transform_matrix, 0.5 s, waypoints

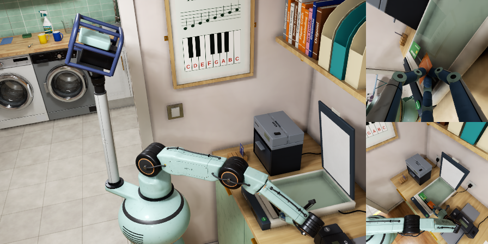R 214 -537 74, 64 58 -49, -37 -32 -87, 6, tips 0 -11 147, 8 7 146, -9 7 146. Camera -1024 -886 1303, 70 49 -51, 53 -84 -8
matrix: 0.668 -0.373 0.644 0.214 -0.744 -0.324 0.584 -0.537 -0.009 -0.869 -0.494 0.074; gripper: 0.006; thumb: 0.000 -0.011 0.147; index: 0.008 0.007 0.146; middle: -0.009 0.007 0.146

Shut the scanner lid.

matrix: 0.615 -0.407 0.675 0.193 -0.788 -0.302 0.536 -0.558 -0.014 -0.862 -0.506 0.124; gripper: 0.099; thumb: 0.000 -0.058 0.147; index: 0.049 0.029 0.146; middle: -0.049 0.029 0.146
